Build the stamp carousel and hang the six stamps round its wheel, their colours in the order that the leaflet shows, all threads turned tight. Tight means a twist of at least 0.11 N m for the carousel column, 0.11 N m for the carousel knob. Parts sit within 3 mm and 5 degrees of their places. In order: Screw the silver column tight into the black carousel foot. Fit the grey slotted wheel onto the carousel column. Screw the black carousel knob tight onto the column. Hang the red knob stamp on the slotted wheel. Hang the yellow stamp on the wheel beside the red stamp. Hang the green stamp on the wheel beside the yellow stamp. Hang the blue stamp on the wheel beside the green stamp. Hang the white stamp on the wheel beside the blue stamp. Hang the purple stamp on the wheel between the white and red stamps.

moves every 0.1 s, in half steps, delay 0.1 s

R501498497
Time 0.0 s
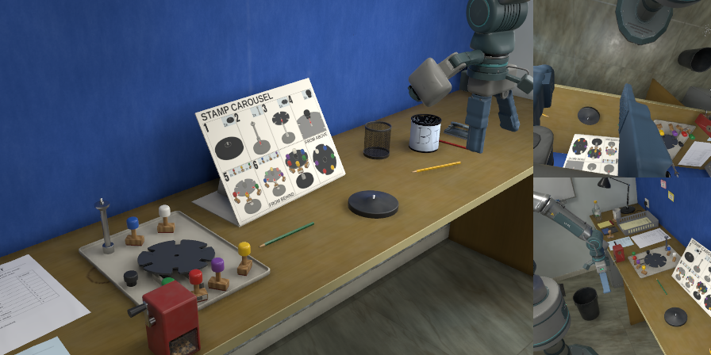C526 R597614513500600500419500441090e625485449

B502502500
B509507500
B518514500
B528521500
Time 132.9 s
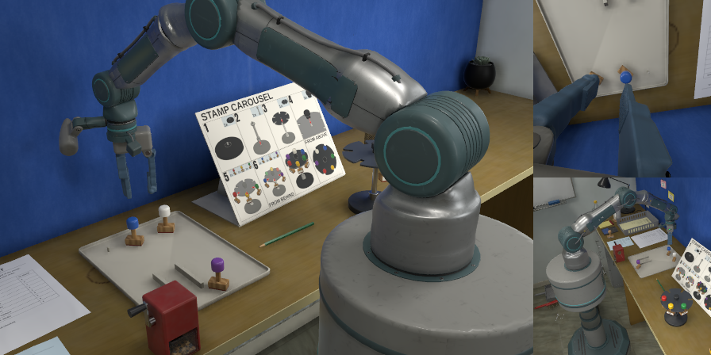C526 R416659554501600500403501474037e482549503

R481526493
R493520497499498503500
hold
hold
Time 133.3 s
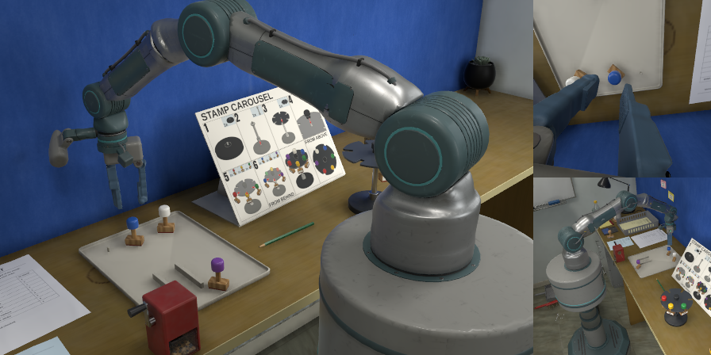C526 R413664554500600500404500471037e481554503

R504496500
hold
hold
hold
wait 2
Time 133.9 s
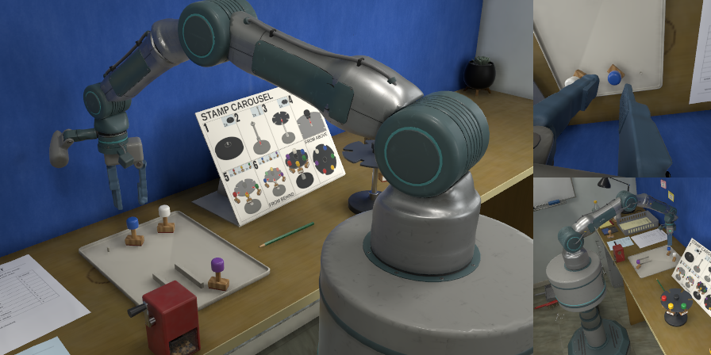C526 R414664554500600500404500472037e481554503

hold
R506498501
hold
hold
R503496498
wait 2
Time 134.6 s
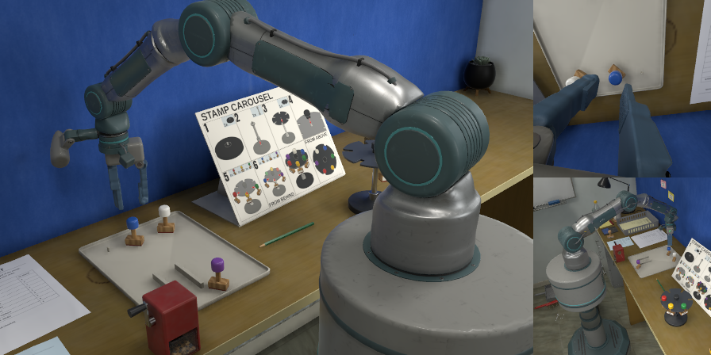C526 R414664554500600500404500472037e481554503

R505516492
R503536486
R503550486502500499500
R502544496
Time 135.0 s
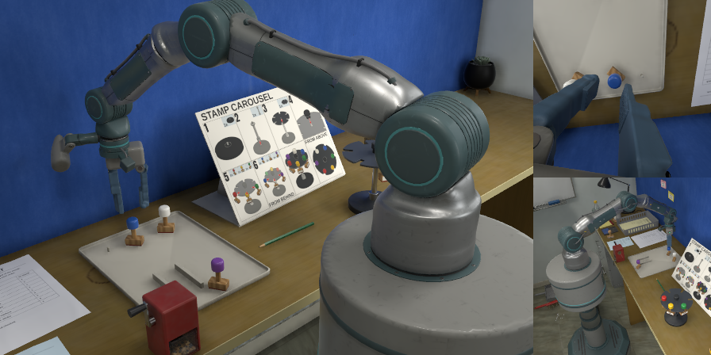C526 R414668552500600500404500472037e480555503

R507534500
R511524503
R510514501
R507506500
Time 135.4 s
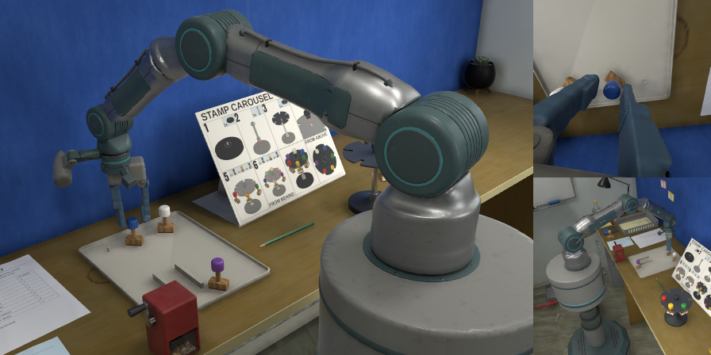C526 R415676552500600500404501472037e479560504

R504502500
hold
hold
R502496499501500502463
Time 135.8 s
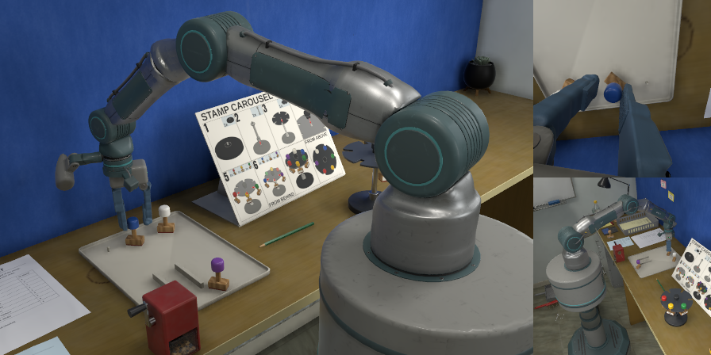C526 R415677552500600500404500472037e479561504

hold
hold
hold
hold
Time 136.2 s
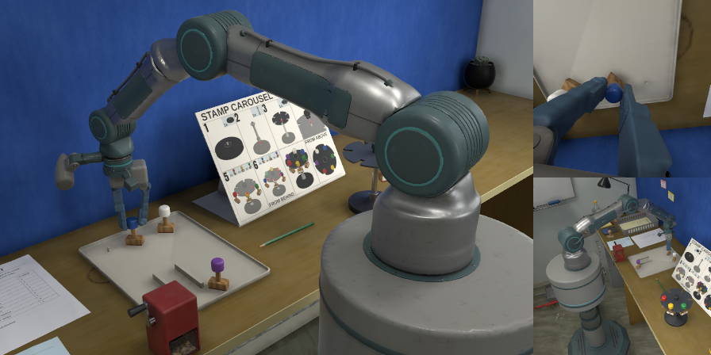C526 R415677552500600501404500472024e479560504

hold
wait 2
R510470501
R520442502500498500500
R546422506500496500500
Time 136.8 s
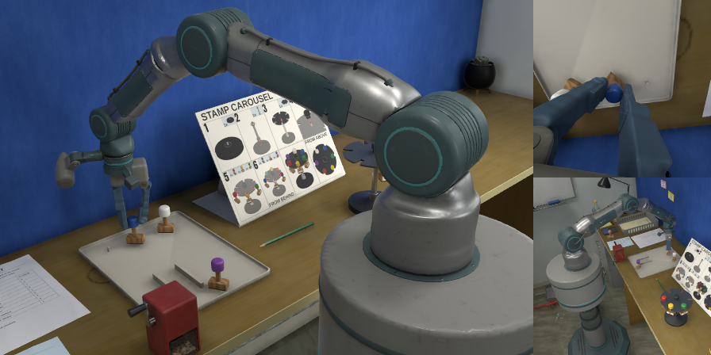C526 R416672553499600501404500471024e481555503

R578426508497494499500
R598430514497492499500
R603436518499492498500
R605446524499492498500
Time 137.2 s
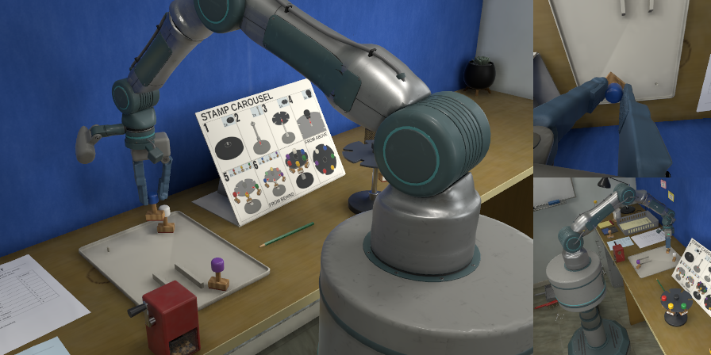C526 R433659555499600501406499466024e491536504

R605454531499492498500
R608462541499492498500
R607470546499492498500
R606478552499492498500
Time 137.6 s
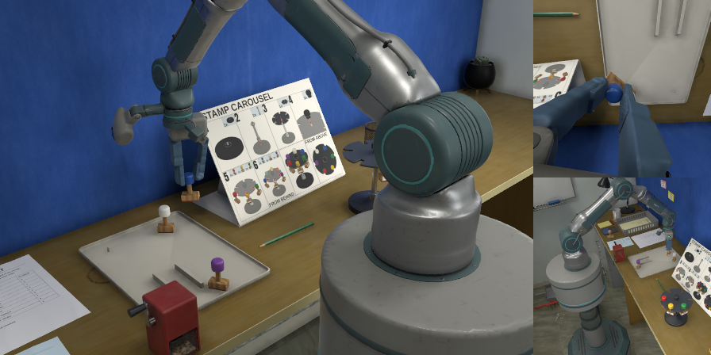C526 R454651563499600500408499461024e503525507

R603484555499490498500
R602488561502490499500
R600492562502492499500
R600494565500492500500
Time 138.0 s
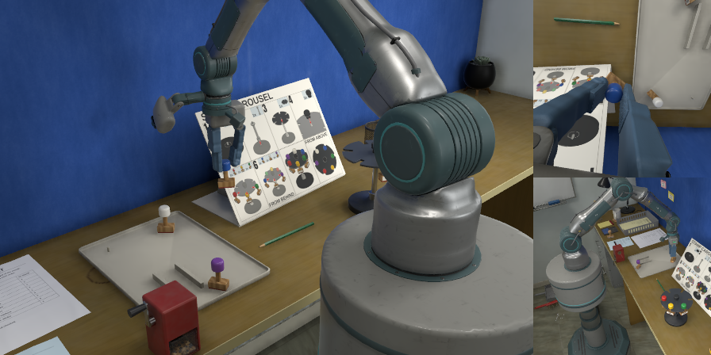C526 R475649575499600500411499455024e514522513

R597494564499492498500
R598496566502492499500
R597498564502492499500
R597498564502492499500
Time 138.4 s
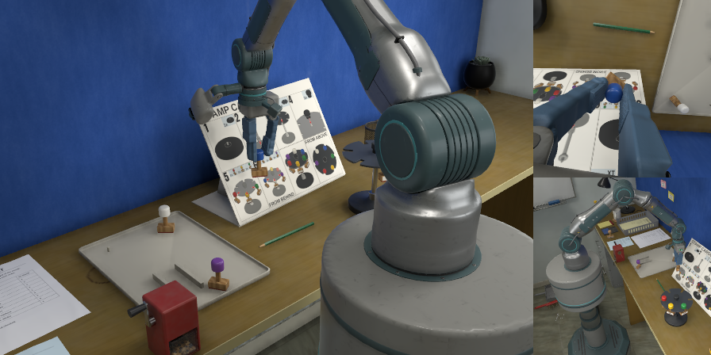C526 R494649588499600500414499450024e525524520

R597498564500492500500
R597496564502492499500
R597496564502492499500
R595496565501492497500
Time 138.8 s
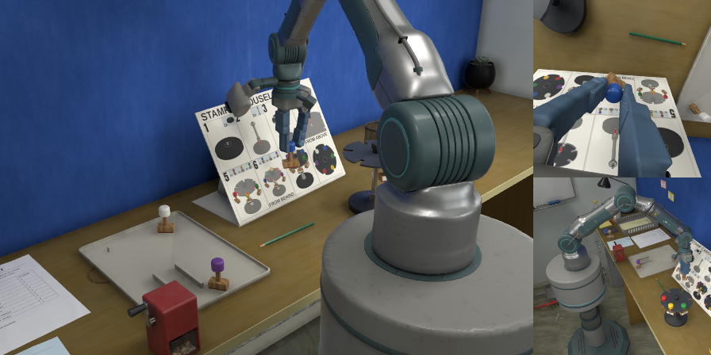C526 R514649601499600500417499445024e535528527

R595496565500492500500
R597498564500492500500
R597498564502492499500
R595498561502494499500
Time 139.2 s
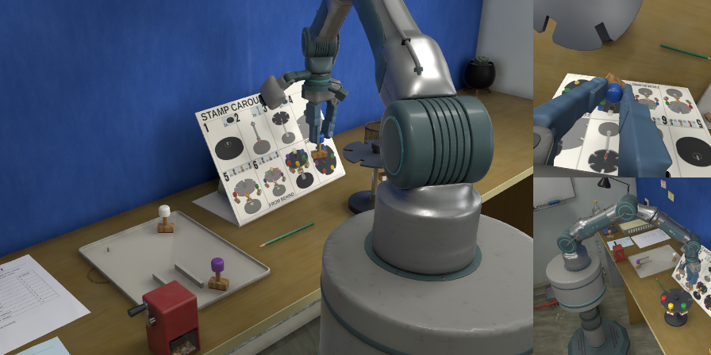C526 R533649615499600500420499440024e546536533

R589496560502494499500
R583496554502494499500
R573498541502494499500
R558500518502494499500
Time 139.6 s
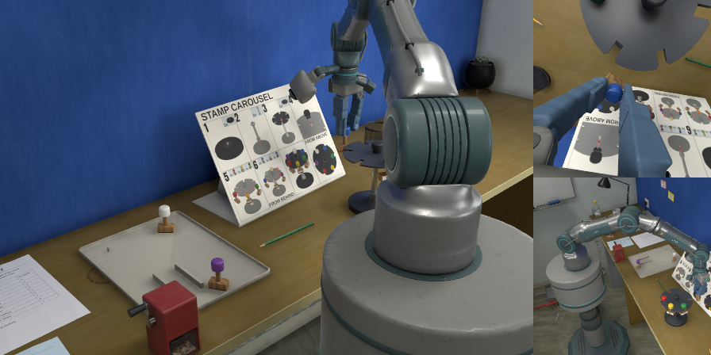C526 R550649626499600500423499437024e555546539

R543500494
R525498480
R512498478
R502498485
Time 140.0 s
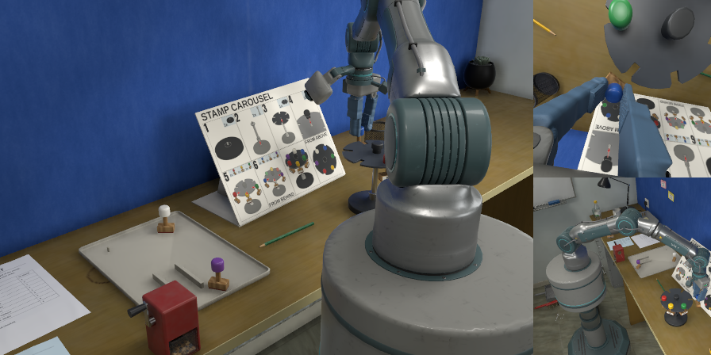C526 R557649625499600501424500435024e558544538

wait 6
R501496497
hold
R498496497
hold
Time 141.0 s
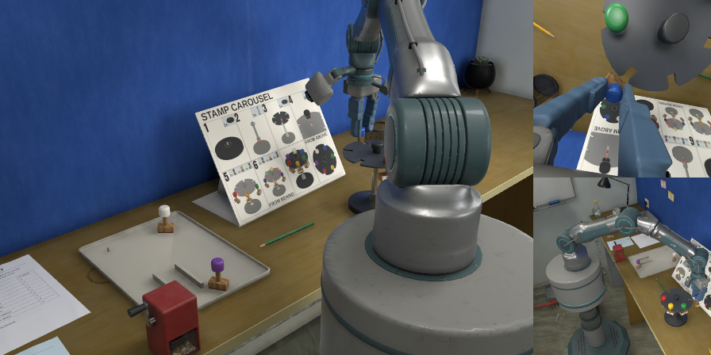C526 R557649624499600500424500435024e558543538

hold
hold
R501498483499498498500
R502502470499496498500
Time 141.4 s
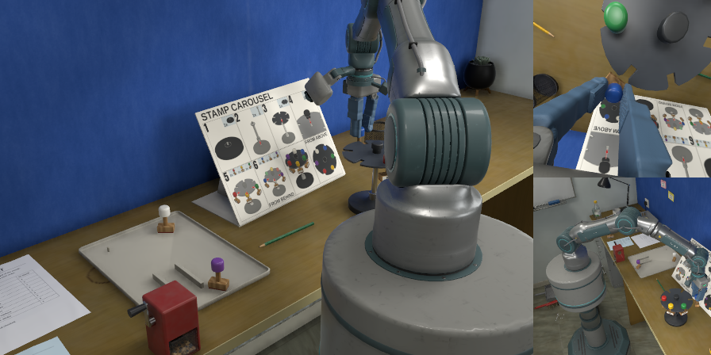C526 R557649623500600500424500435024e558543537

R504502462
R510500463
R511498465
R508500471
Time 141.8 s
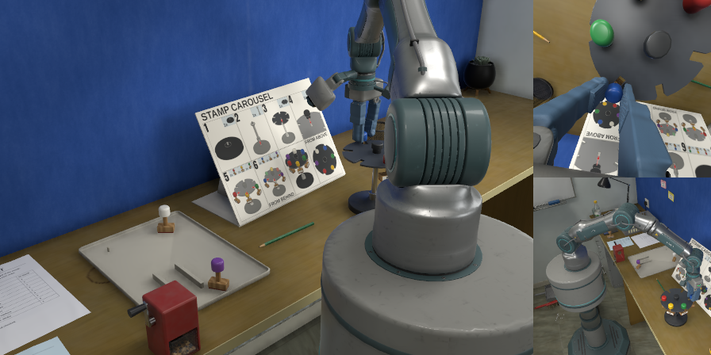C526 R558650617500600500425500434024e559537535

R505500478
R503500486
R500500493
R500500496500500500513
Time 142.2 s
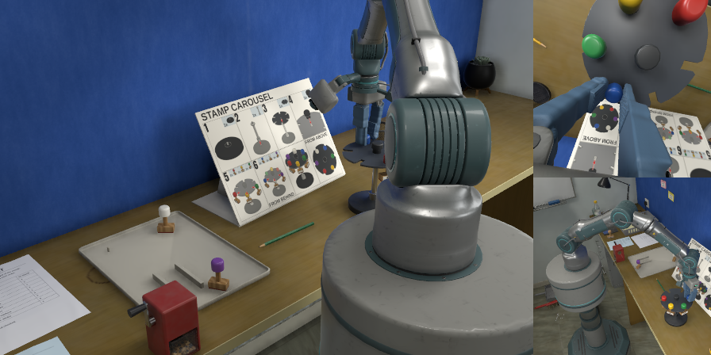C526 R559651614500600500425500434024e559535534

hold
hold
hold
hold
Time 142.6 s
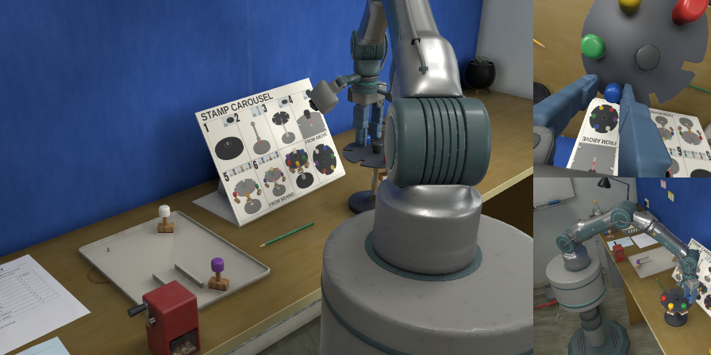C526 R559651614500600500425500434037e559535534

hold
R496486493
R491472489
R477448474500496500500
R462432458500492500500
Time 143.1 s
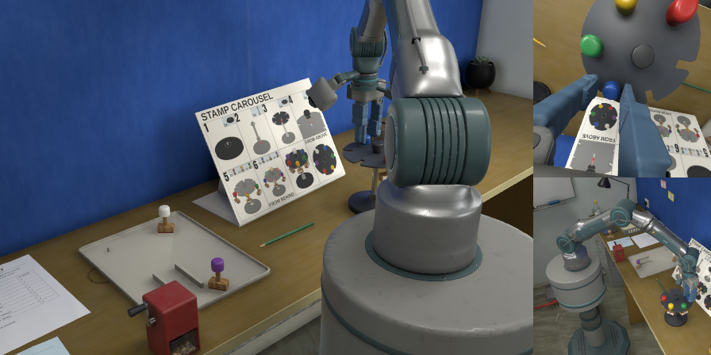C526 R557647612500600500425500434037e558531531

R442428437500486500500
R429442424500482500500
R414460424500480500500
R406476429498480501500
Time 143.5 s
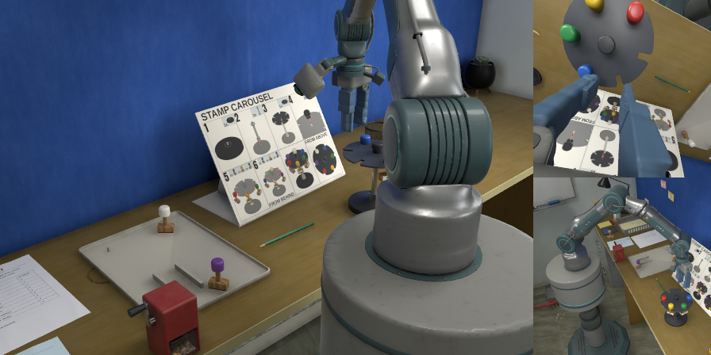C526 R544635599500600501433501426037e551516521

R398490439498480501500
R392502445498480501500
R388512453498480501500
R387518455498480501500
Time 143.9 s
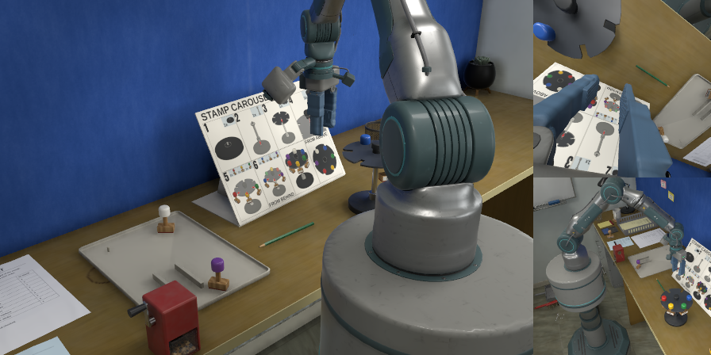C526 R522636588500600500444500417037e541512515

R387522460500480500500
R387524463500482500500
R388526464500482500500
R389528466499482503500
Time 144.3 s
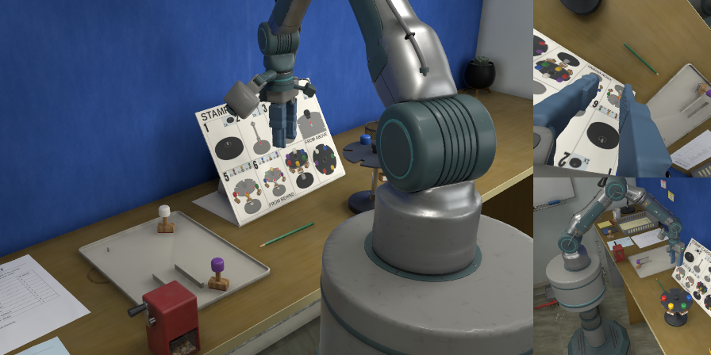C526 R500641581501600500456501410037e528515514

R387528467499480503500
R387530467499480503500
R387530467501482502500
R389530466501482502500
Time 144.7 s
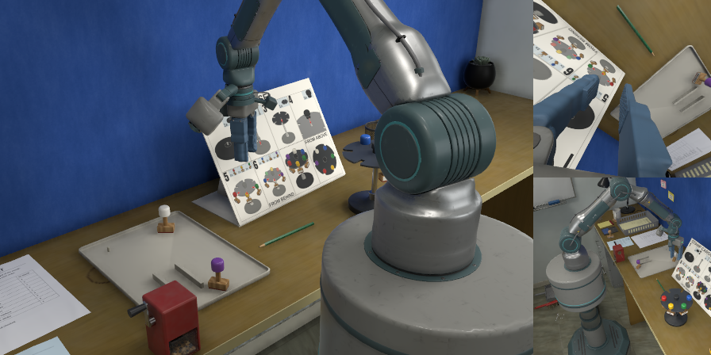C526 R477647575501600500468500405037e515521513

R389528466501482502500
R390528468501480502500
R390528468500480500500
R393528468498482501500
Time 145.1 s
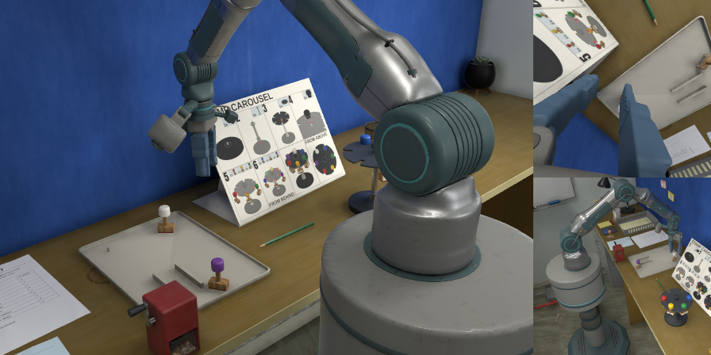C526 R454653568501600500481500402037e502530511

R402526472499484503500
R419524476499486503500
R439526482501488502500
R459530488501492502500
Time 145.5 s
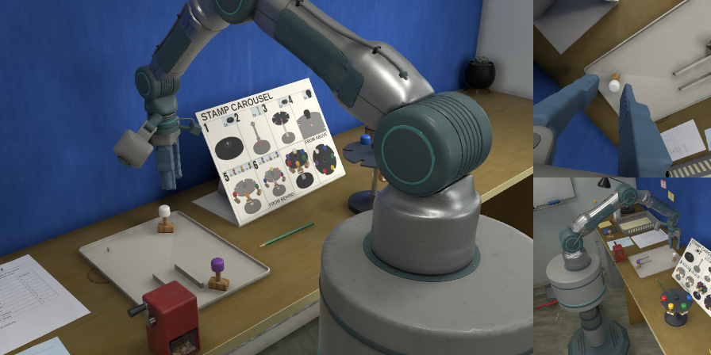C526 R437659564501600500491500400037e492540509

R481528493
R496520498
R502510499
hold
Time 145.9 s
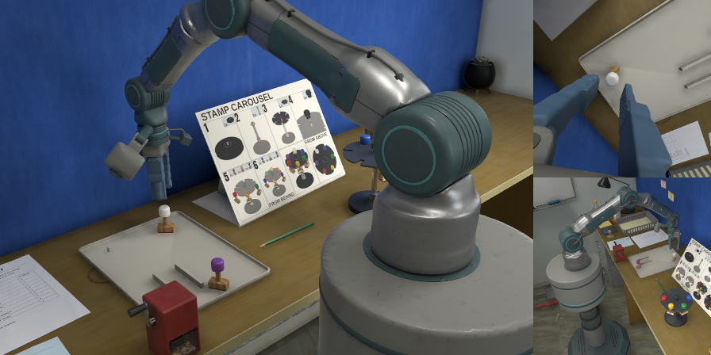C526 R434664563501600500492500400037e490544509

hold
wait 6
R504498500
hold
hold
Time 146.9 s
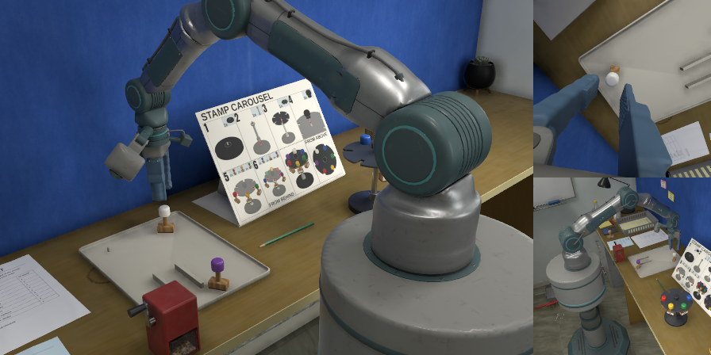C526 R434664563500600500492500400037e490544509

hold
R504518502
R506538506501498502500
R506550506
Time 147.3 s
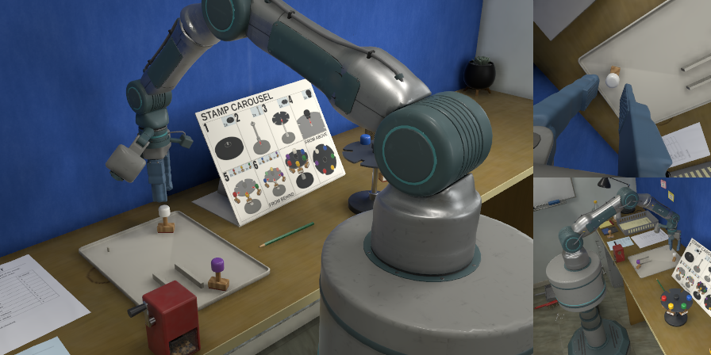C526 R434668564500600500493500400037e490547510

R504544502
R502534503
R503526505
R501514506
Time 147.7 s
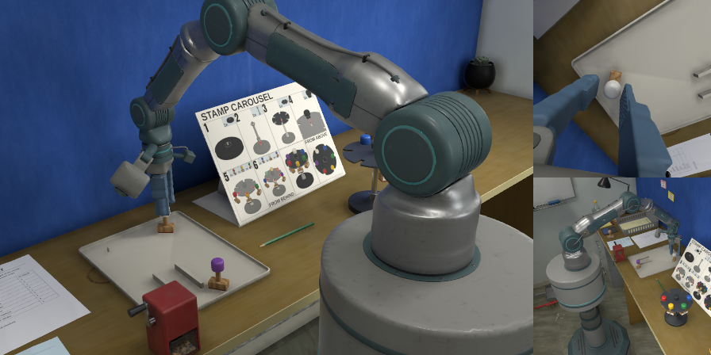C526 R435676565500600500493500400037e489553512

R504506502
R503500501
R502498499
hold
R502496499500500500463
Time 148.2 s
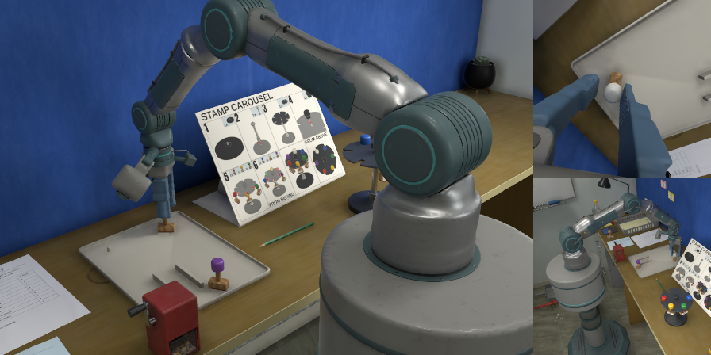C526 R435677565500600500493500400037e489554512

hold
hold
hold
hold
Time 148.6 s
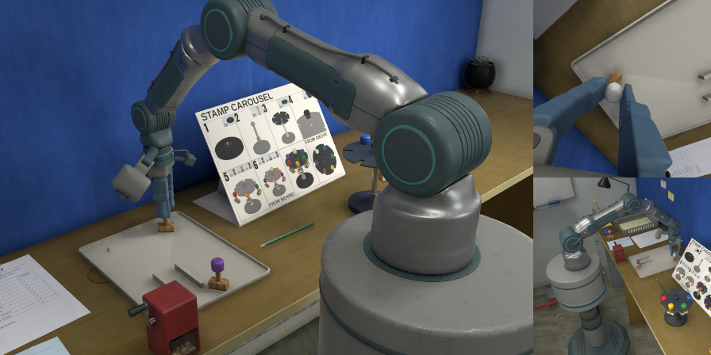C526 R435677565500600500493500400024e489554512

hold
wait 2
R509468499500498500500
R523440502500494500500
R556424510500482500500
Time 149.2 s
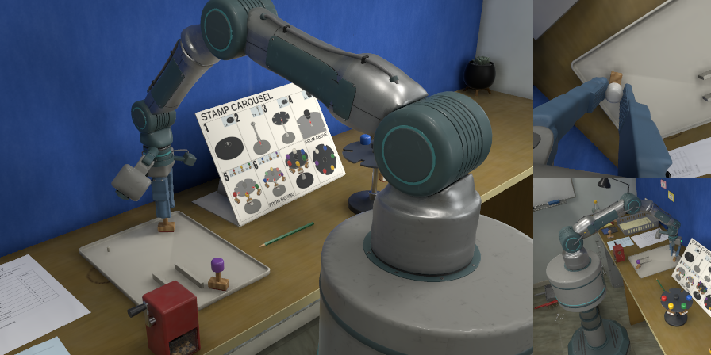C526 R435674565500600501494501400024e490549512

R590434515498470501500
R609442519498462501500
R613444519497462499500
R613446519499462498500
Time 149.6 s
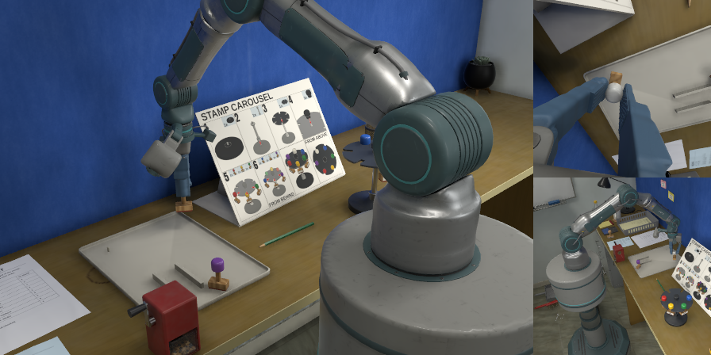C526 R453661568498600500515501401024e502533513

R613448521501462497500
R613450526501460497500
R613452530499460498500
R612454536499460498500
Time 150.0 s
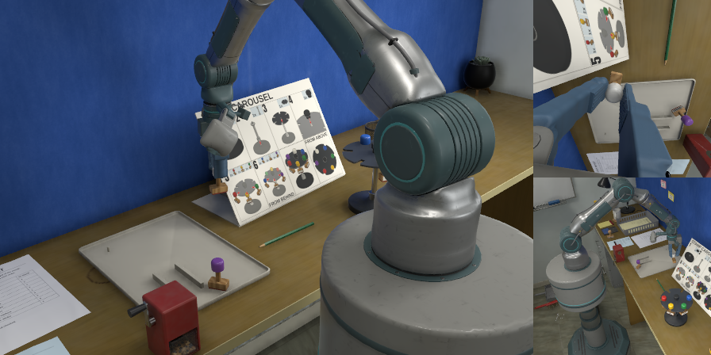C526 R475651573499600501541501409024e516522514

R611458541499460498500
R610462547501460497500
R608464552501460497500
R606468556501462497500
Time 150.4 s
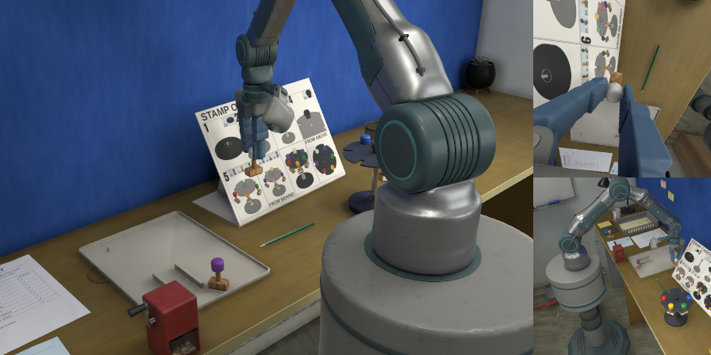C526 R497644582499600500565501424024e529517516

R602470561499462498500
R601474564500462500500
R601478567502460499500
R601484564502462499500
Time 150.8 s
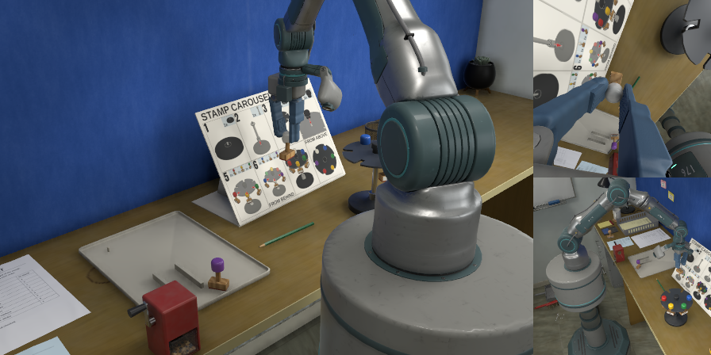C526 R518638595499600499583500445024e540519521

R598496559502464499500
R587516545502470499500
R574536527502476499500
R552546508502484499500
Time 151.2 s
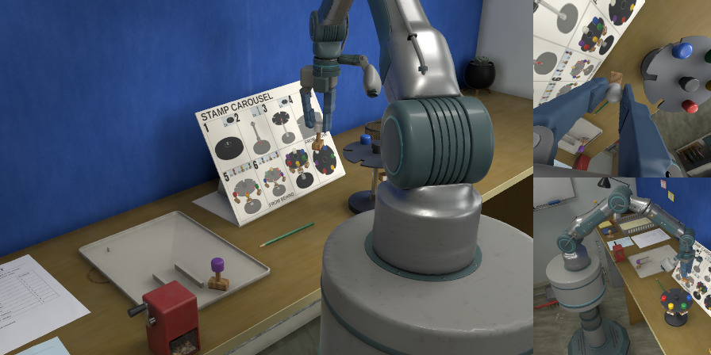C526 R537640606499600499594500466024e549525527

R534544498502490499500
R519534493
R512522493502498499500
R506510494
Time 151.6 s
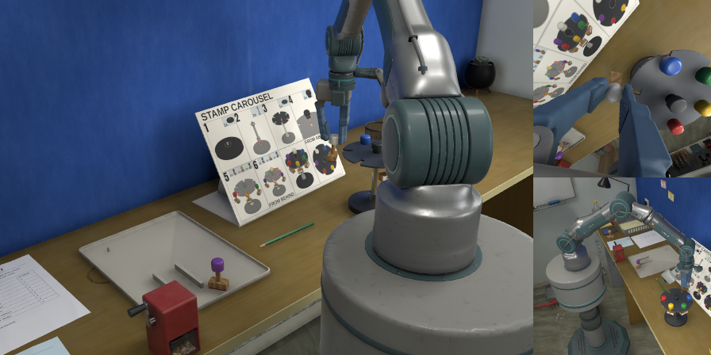C526 R543648606500600499596500472024e551528529

R502502496
R499498498500500500500
R499496498
hold
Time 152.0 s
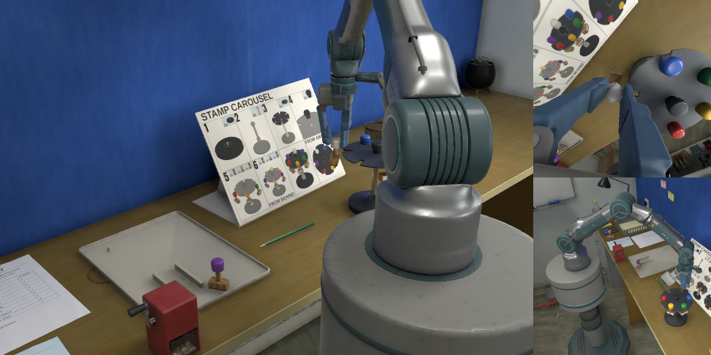C526 R544649606500600500596500472024e551528530

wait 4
R498498497
R497498495
hold
hold
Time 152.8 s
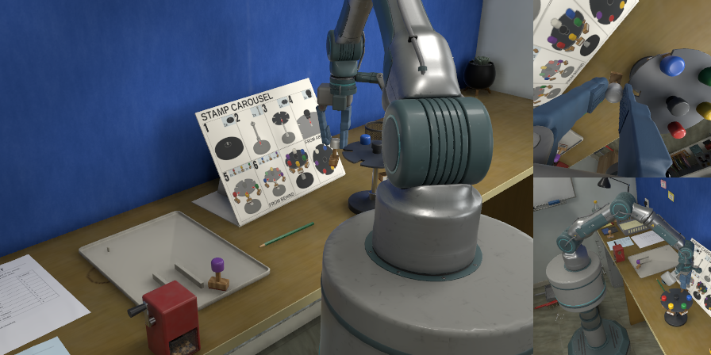C526 R544649606500600500596500472024e551528530

hold
R510498494
R522500491
R531500490502502499500
R534500490
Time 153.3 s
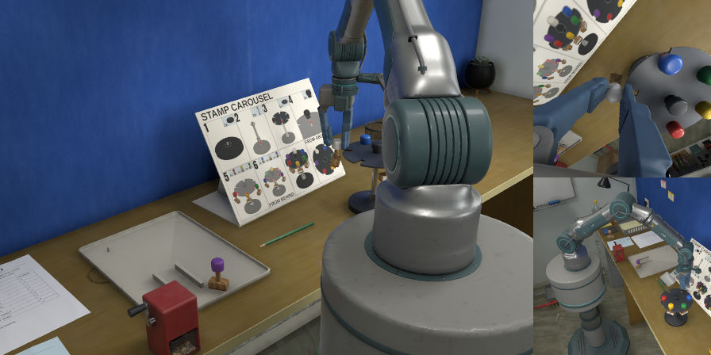C526 R546650605500600500596500472024e553527529

R530500488
R525500491
R519500493500500500500
R513502494
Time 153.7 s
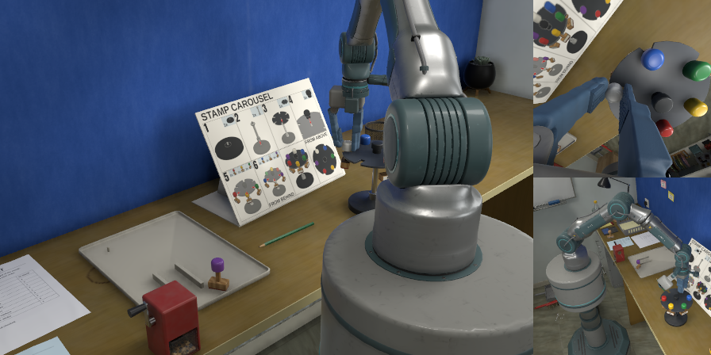C526 R552650604500600500596500471024e556526529

R506500499500506500500
R502498503500514500500
R501496506500520500500
R501498506500520500500
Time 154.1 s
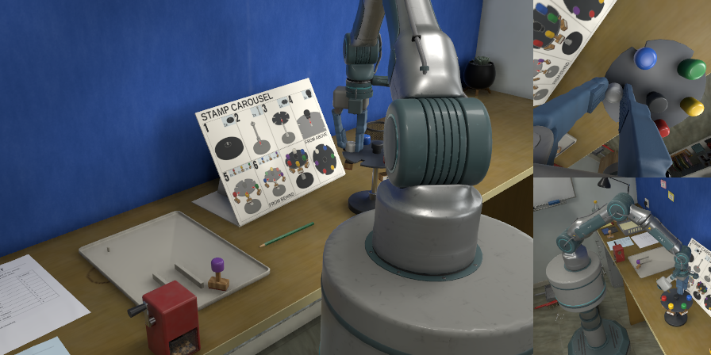C526 R554651604500600500594500466024e556527529

R501496506500516500500
R501496502500512500500
R502498499
hold
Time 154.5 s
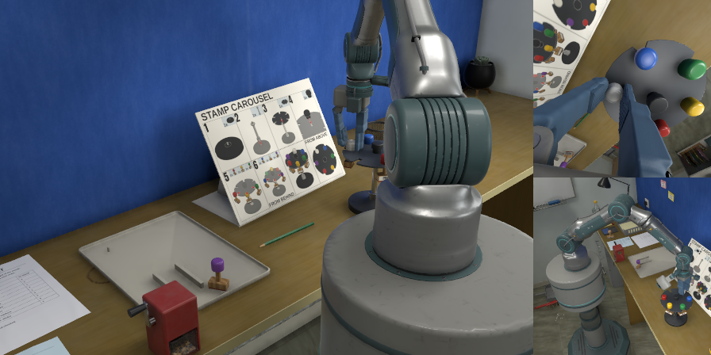C526 R554651605500600500590500456024e556528530

hold
R500498496500500500513
hold
hold
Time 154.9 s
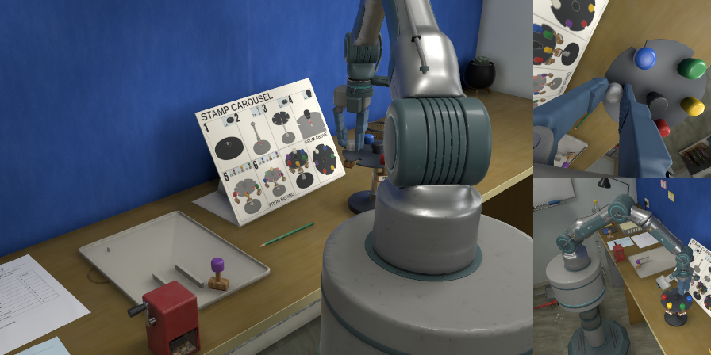C526 R554651605500600500590500456026e556528530

R499498498
hold
hold
hold
R504486495
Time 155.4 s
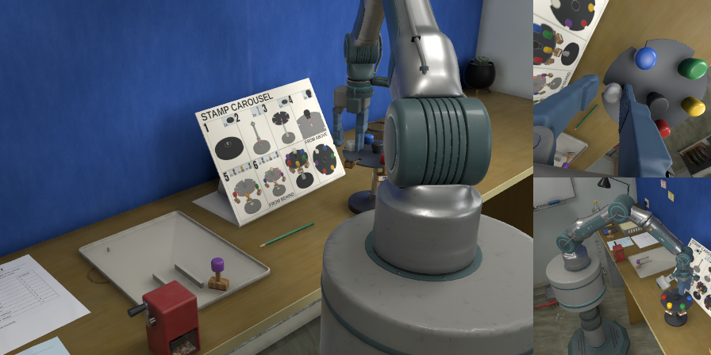C526 R554651605500600499590500456037e556529530

R507474489
R500454467502496499500
R489444441502490499500
R475450412500482500500
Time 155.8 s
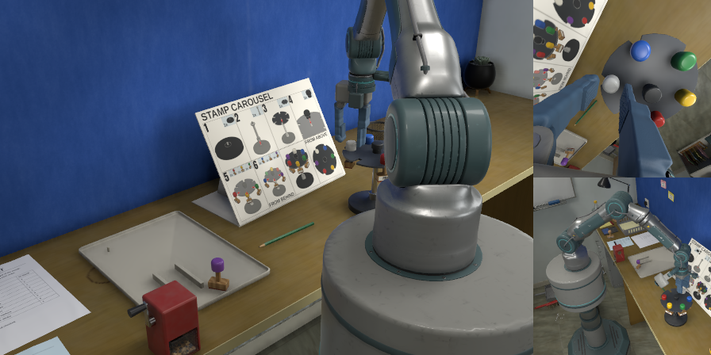C526 R554644600500600500591500458037e556520525

R467470395500478500500
R455490391498476501500
R443498394498474501500
R430506400498474501500
